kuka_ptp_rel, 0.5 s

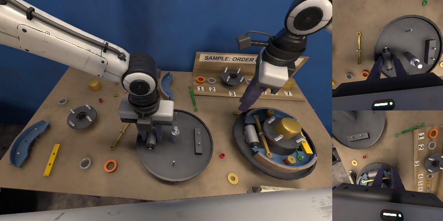R joints 112 60 -110 115 99 -84 -11, 411 -276 145, 0 0 -100, 89 -45 0, 25. L joints 114 11 -122 112 104 -58 81, 353 26 71, 0 0 -100, -15 -99 0, 37. Torso joints 368. Base. Head -4 54. Camera 143 -5 507, 58 -4 -81, -7 -100 0

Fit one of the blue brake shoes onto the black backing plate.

L: PTP_REL {A1 2.28, A2 1.63, A3 2.53, A4 0.65, A5 2.86, A6 -2.77, A7 -1.37}
